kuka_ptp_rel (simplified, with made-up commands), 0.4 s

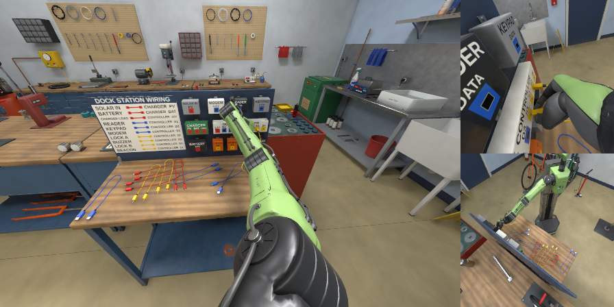R joints 44 61 56 -94 132, 415 -788 222, 44 -56 -71, -88 -41 -22, 0, tips 7 40 122, 15 60 125, 6 45 63, -10 43 56. Torso joints 717. Base. Head -60 36. Camera 90 -72 609, 41 -71 -58, -86 -50 0

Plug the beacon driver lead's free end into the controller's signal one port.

PTP_REL {A1 -5.32, A2 0.86, A3 4.05, A4 0.76, A5 -1.34}
SET_thumb({thumb_x -6.1, thumb_y -14.0, thumb_z 9.2})
SET_index({index_x -4.2, index_y 14.6, index_z 10.7})
